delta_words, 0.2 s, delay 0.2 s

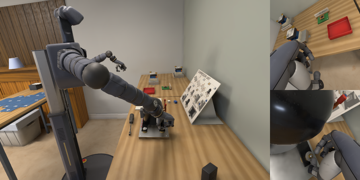R 128 497 723, 0 100 -1, 85 0 53, 3, tips 18 33 107, 18 59 108, 6 44 74, -10 40 66, -21 39 59. L -171 308 1541, 1 100 -1, -97 0 -24, 17, tips 17 -24 107, 17 -70 108, 6 -43 74, -10 -40 66, -21 -39 59. Base. Camera 538, -3 32 95, 100 8 0

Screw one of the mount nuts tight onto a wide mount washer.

R left 19 down 2 away 7 tipaway 1 close 2t499502499i500500501m500500500r500500500l500500500 L right 2 up 1 near 2 tipaway 0t500500500i500500500m500500500r500500500l500500500 B500500499
